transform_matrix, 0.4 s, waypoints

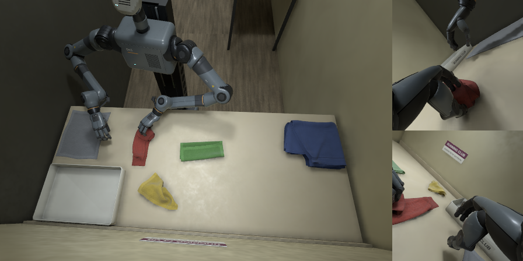R 515 -156 110, 31 21 -93, 80 48 37, 49, tips 16 14 123, 27 80 125, 6 80 125, -16 80 121. L 410 20 28, 33 -20 -92, -79 47 -39, 44, tips 17 -17 123, 26 -77 125, 6 -78 125, -15 -79 121. Base. Camera 816 482 1196, -37 -12 -92, -23 97 -4
right matrix: -0.520 0.795 0.312 0.515 0.854 0.477 0.207 -0.156 0.015 0.374 -0.927 0.110; gripper: 0.049; thumb: 0.016 0.014 0.123; index: 0.027 0.080 0.125; middle: 0.006 0.080 0.125; ring: -0.016 0.080 0.121
left matrix: -0.510 -0.792 0.335 0.410 -0.860 0.469 -0.200 0.020 0.001 -0.390 -0.921 0.028; gripper: 0.044; thumb: 0.017 -0.017 0.123; index: 0.026 -0.077 0.125; middle: 0.006 -0.078 0.125; ring: -0.015 -0.079 0.121
base: 0.000 0.000 0.000

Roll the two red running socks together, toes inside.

right matrix: -0.520 0.795 0.312 0.515 0.854 0.477 0.207 -0.156 0.016 0.374 -0.927 0.110; gripper: 0.050; index: 0.026 0.079 0.125; ring: -0.015 0.080 0.121
left matrix: -0.510 -0.789 0.343 0.409 -0.860 0.463 -0.214 0.020 0.009 -0.404 -0.915 0.025; gripper: 0.032; thumb: 0.018 -0.030 0.121; index: 0.025 -0.070 0.124; middle: 0.006 -0.074 0.124; ring: -0.014 -0.073 0.120
